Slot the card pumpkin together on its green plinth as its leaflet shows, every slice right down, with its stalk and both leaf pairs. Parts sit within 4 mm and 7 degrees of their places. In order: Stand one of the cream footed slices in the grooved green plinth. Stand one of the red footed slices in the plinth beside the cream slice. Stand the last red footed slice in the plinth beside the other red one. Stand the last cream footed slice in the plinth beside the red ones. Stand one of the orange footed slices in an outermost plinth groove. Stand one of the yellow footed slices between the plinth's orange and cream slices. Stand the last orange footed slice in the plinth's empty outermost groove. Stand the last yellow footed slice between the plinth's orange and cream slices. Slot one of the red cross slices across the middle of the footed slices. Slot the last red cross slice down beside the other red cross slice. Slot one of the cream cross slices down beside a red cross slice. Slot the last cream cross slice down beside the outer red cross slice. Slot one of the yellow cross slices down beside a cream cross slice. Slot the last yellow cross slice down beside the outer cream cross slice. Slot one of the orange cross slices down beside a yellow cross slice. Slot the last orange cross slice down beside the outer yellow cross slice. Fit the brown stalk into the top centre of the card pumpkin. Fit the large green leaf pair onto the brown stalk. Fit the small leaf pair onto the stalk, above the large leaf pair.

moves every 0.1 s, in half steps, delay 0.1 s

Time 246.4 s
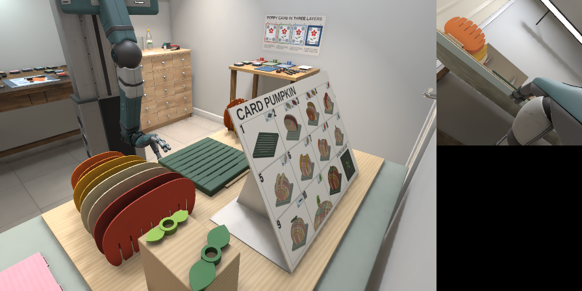C528 R451624458564554445533416456096t515488623i521606624m504606625e422534479

hold
B500500503
B500500510
B500500520
B500500530
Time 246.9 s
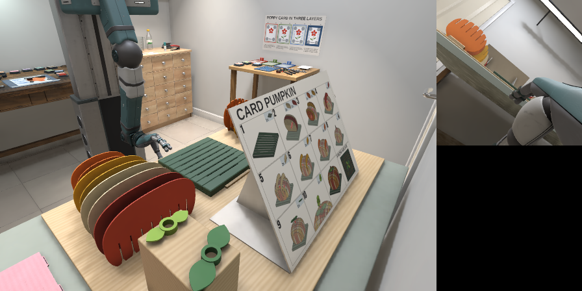C528 R452624459566554447534416457096t515488623i521606624m504606625e423534481

B500500540
B500500549
B500500557
R500500502 B500500563
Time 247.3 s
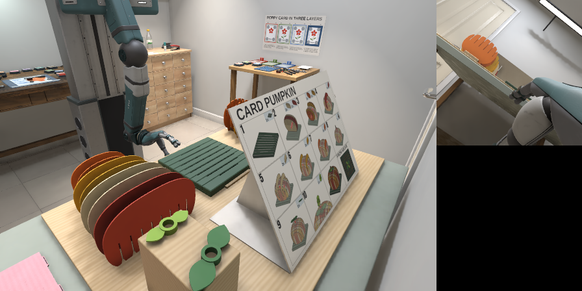C528 R459624468571554455539416461096t515488623i521606624m504606625e426534484

B500500569
B500500574
R502500500 B500500578
B500500580
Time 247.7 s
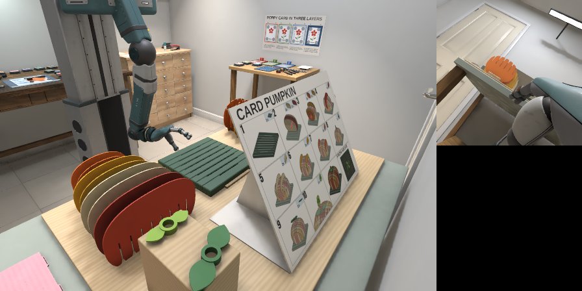C528 R467624484579554472546416470096t515488623i521606624m504606625e432534493

R500500500500500500500 B500500581
B500500580
B500500579
B500500576
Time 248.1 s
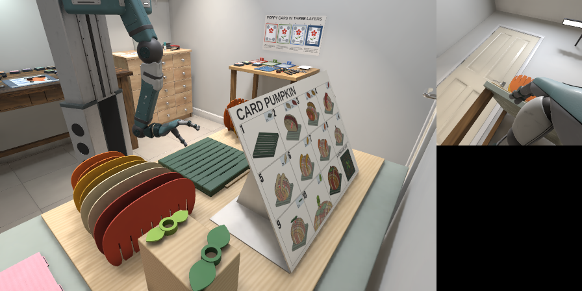C528 R473624505584554491552416482096t515488623i521606624m504606625e436534505

B500500571
B500500565
B500500559
B500500552
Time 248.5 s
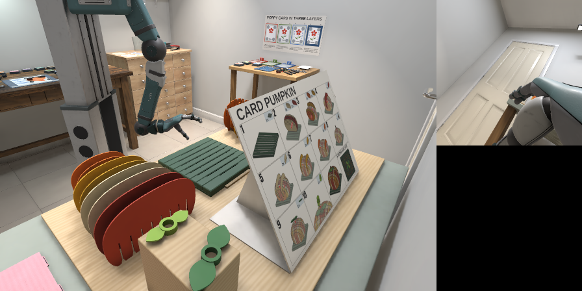C528 R473624523584554509555416494096t515488623i521606624m504606625e438534516

B500500543
B500500534
B500500525
B500500515
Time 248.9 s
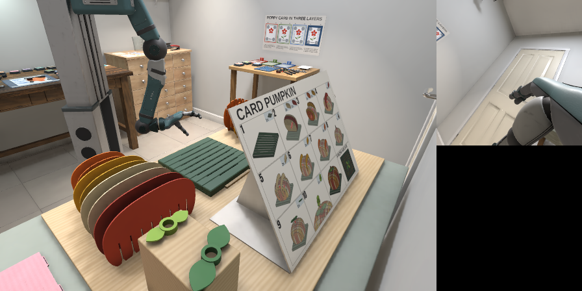C528 R472624534582554519555416500096t515488623i521606624m504606625e437534523

R500500498 B502500506
B509500506
B521500514
B534501523
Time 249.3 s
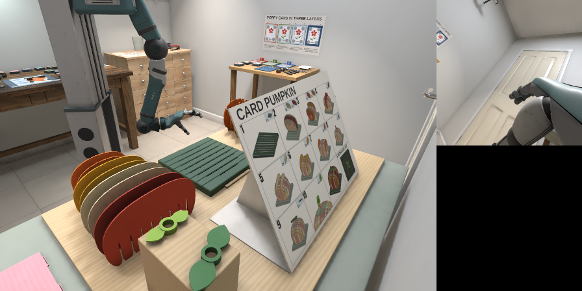C528 R473624536582554521555416502096t515488623i521606624m504606625e438534525

B546501531
B555502537
R502500502 B560502541
B562502542
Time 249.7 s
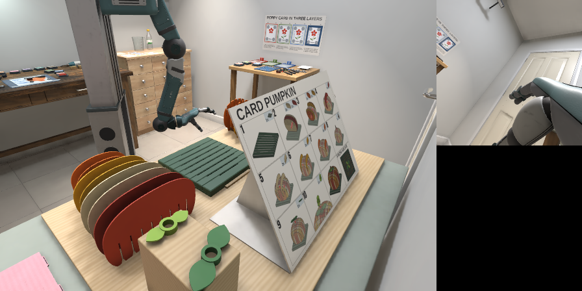C528 R495624550578554531554416508096t515488623i521606624m504606625e462534535

B562502542
B558502541
B551502535
B541501528
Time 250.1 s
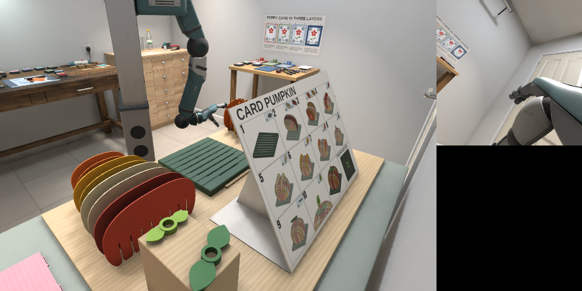C528 R513624565574554539553417514096t515488623i521606624m504606625e479534545

B529501519
B516501511
R498498498
hold
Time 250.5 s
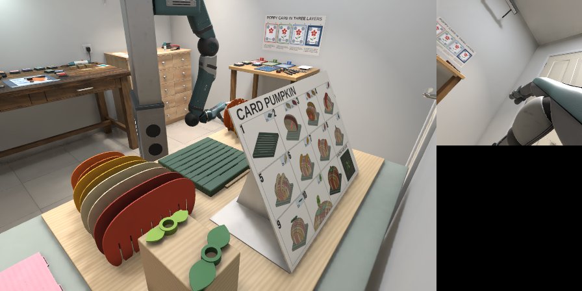C528 R521624573572554543552417517096t515488623i521606624m504606625e491534553

hold
hold
hold
Rm500499500 B500500500
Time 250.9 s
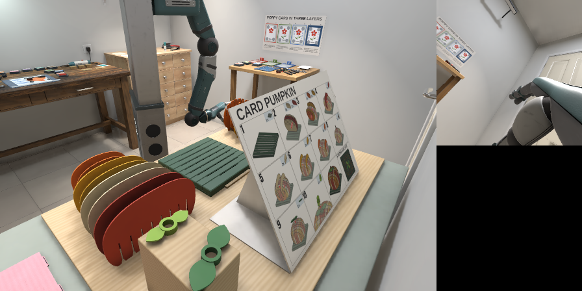C528 R521624573572554543552417517096t515488623i521606624m504606625e491534553

Ri498500500m500485500
Ri496500500m500453485
Ri495500500m501445465
Rm502459453
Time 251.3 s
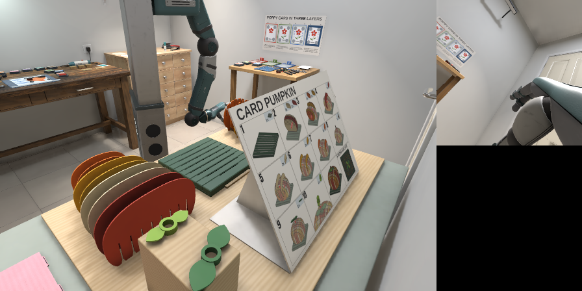C528 R521624573572554543552416517085t515488623i518605624m504572618e491534553

Ri498500500m502483465
hold
Rm501499494
hold
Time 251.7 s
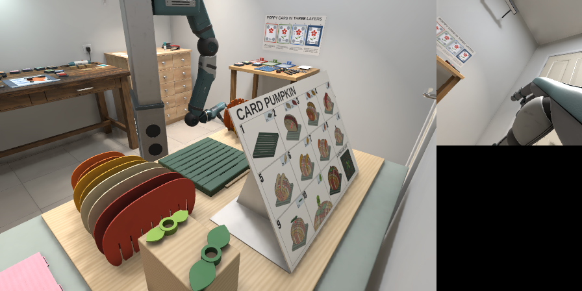C528 R521624573573554543552416517072t515488623i516605624m506544576e491534553

R509496495500504502500t500503501i500497501m500500499
R524490487497508506500t500509503i500491503m500500498
R547476484494514511500t500504501i500496501m499500500
R569456483494516517500t500504500i500496500m500500501
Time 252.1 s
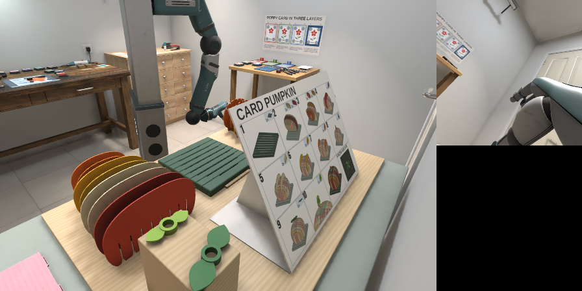C528 R526621571572558537557419515062t515494625i516599626m506544573e499530554

R576436490491514523500t500509502i500492502m500499500
R569418499491508525500t500504500i500496500m500500501
R556406507491504525500t500509499i500496499
R545400512493500523500t499500500i500498500m500501500
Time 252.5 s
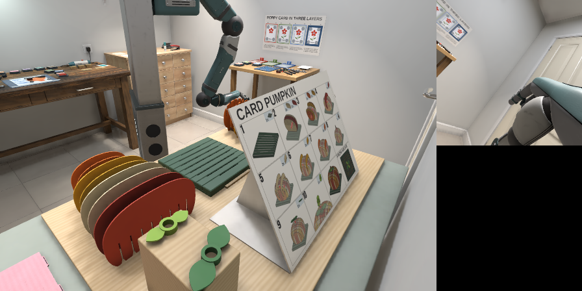C528 R539608570564571529570430516054t515500626i516594627m506543574e518513558

R537396511493500523500t500509501i500490500m500500497
R531396506493502523500t500503500i500497499m500499500
R527396494493504523500t500505499i499495499m500500501
R521398477493508525500t500503498i500496498
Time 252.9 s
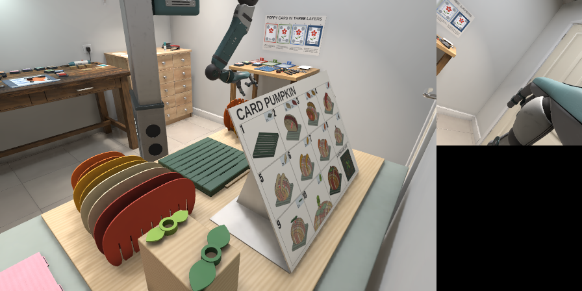C528 R546586571550583524582445519044t515506626i516587626m506543573e535483563

R517402460493512525500t500506499i500492499
R517408448493516525500t500509500i500491500
R516418438495520522500t500510500i500495500
R516426427498524516500t500503500i500495500
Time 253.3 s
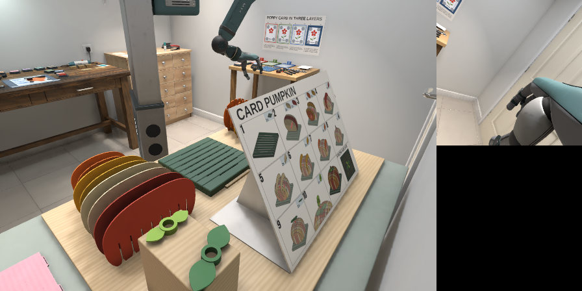C528 R549565562536592514592462513032t515514625i515578625m506544574e540451557

R517434418498526512500t500502500i500495500
R516442409499526508500t500503500
R515448405499528504500i500496500
R515450405499528504500t500505500
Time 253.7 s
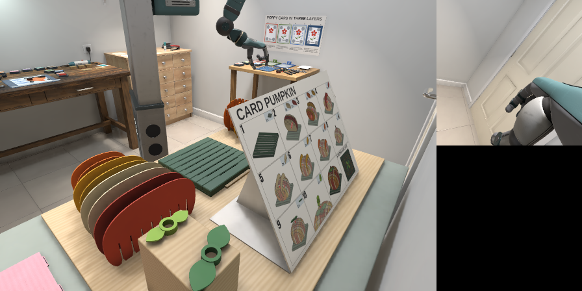C528 R552551544530595507595470495025t515518625i515573626m506544574e538429541

R517450405499528504500t500505500i500497500
R515448403499526504500t500504499i500496499
R513450403499526506500t501512497i501487497m500500497
R513452401499526506500t500504499i500496499m500500499
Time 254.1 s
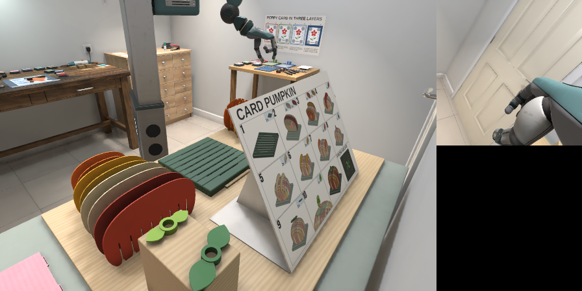C528 R556541524528596501593473475017t515524624i516569625m506544574e530413526

R511454401499526504500t501510498i501491498m500500498
R512456399499526504500t499498501i499502501m500500502
R510460398499524504500t500506499i500494499m500500499
R508462396500524502500t499498501i499502501m500500501
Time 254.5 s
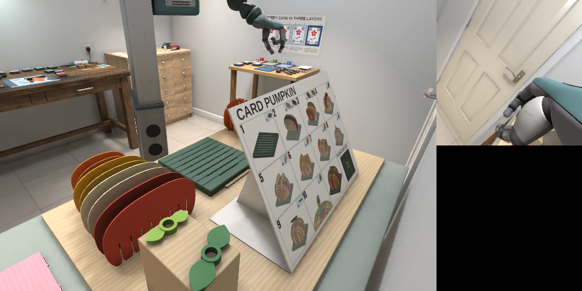C528 R559531503525597497588476458007t516531623i516562624m506544573e518400515

R506466396502524502500t501506499i501494499m500500498
R506468394502522502500t500499501i500502501m500500501
R504472392500522502500t500504499i500496499m500500499
R502476391500520502500t499498501i499503501m500500502
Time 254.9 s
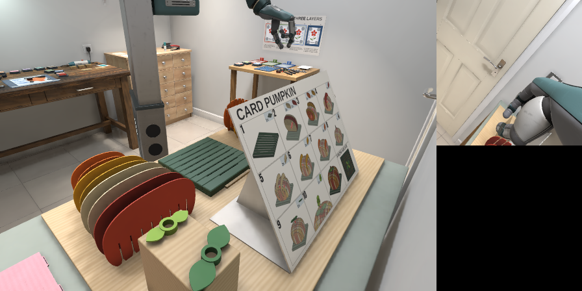C528 R562523478522597494578479442003t516533623i516560624m506544573e506393507

R502478391500520502500t500503500i500498500m500500499
R500480391500520502500t500498501i500503501m500500502
R498484391500518500500t500503500i500498500m500500499
R498484391500518500500t499497501i499503501m500500502
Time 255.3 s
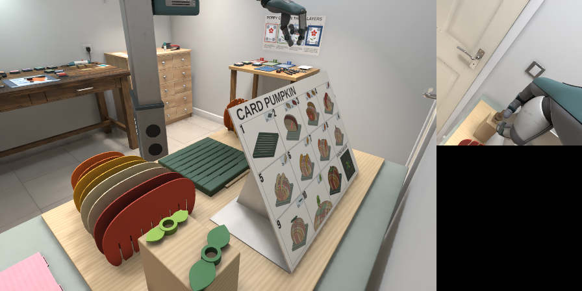C528 R563519458520598492571480432003t516534623i516560624m506544573e502393502

R498484391500516500500t500500501i500501500m500500501
R498484391500516500500t500497501i500502501
R498486393500514500500t500499500i500500501
R498486393500514500500
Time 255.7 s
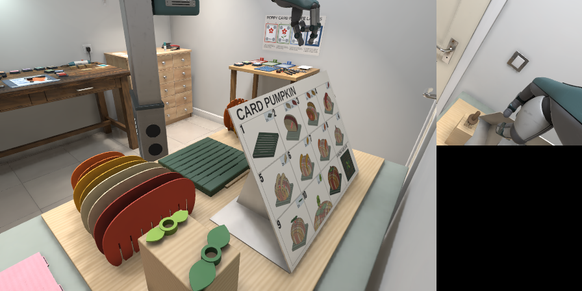C528 R563516435519598491562481424005t515532624i516562625m506543574e500396494

R498486391500514500500t500501500i500498500
R498484391500512500500
R498486393500512500500
R500490393500512500500t500501500
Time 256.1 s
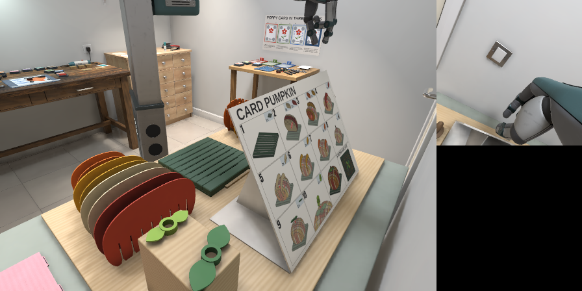C528 R564513412517598490554482418004t515533624i516561626m506543574e499401487

R504498394500510500500i500499500
R510510394500508500500
R517524399500508498500
R523540404500506498500
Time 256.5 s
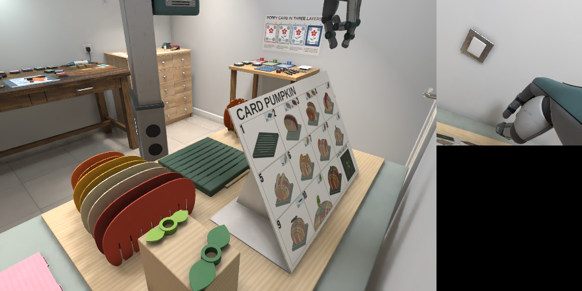C528 R566514389516598490548483414003t515533624i516560626m506543574e500412477

R528548411498504498500
R531552419498504498500
R527548435498504498500
R521540450
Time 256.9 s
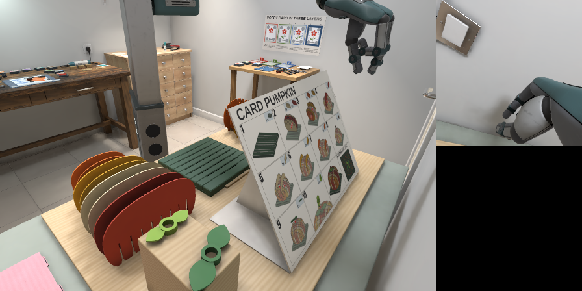C528 R573524371517598490544484412003t515533624i516560626m506543574e504436467

R512524469498502498500
R506512489
hold
hold
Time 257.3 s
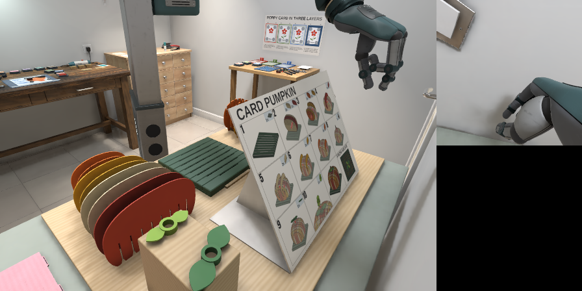C528 R575528365517598490543483411003t515533624i516560626m506543574e504454465

hold
hold
R496486516
R487472537500498502500
R478456558500496502500
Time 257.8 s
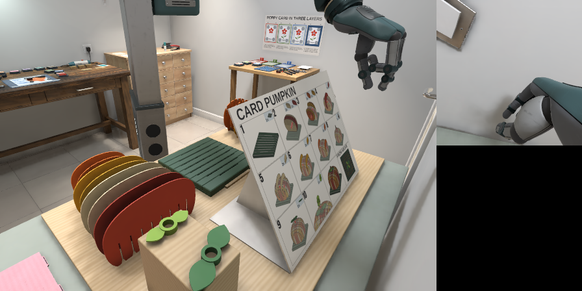C528 R575528367518598489543483412003t515533624i516560626m506543574e504450465

R472448573502496502500
R469448583501494504500
R468456591503494506500
R469470595503492506500
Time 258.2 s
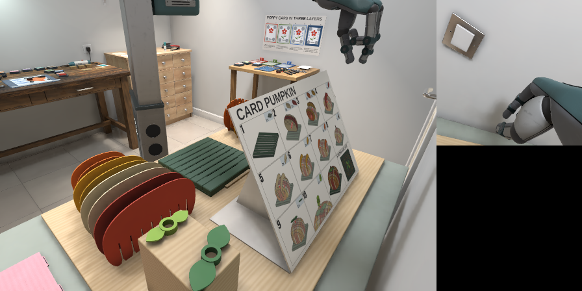C528 R568516384516598489547483413003t515533624i516560626m506543574e501418474

R469482599503492506500
R470496601503490508500
R472508601503488508500
R472516601503488508500
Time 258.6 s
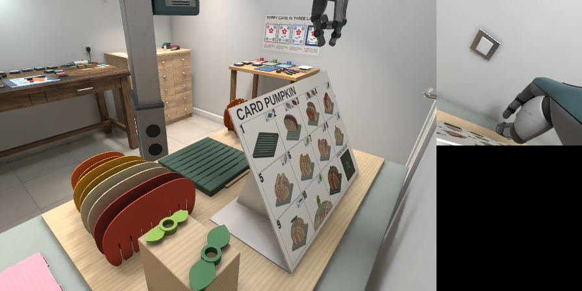C528 R561513402513599491552485416003t515533624i516560626m506543574e498406481

R472520601503488508500
R475526600503488506500
R477536596503488506500
R478552588503488506500
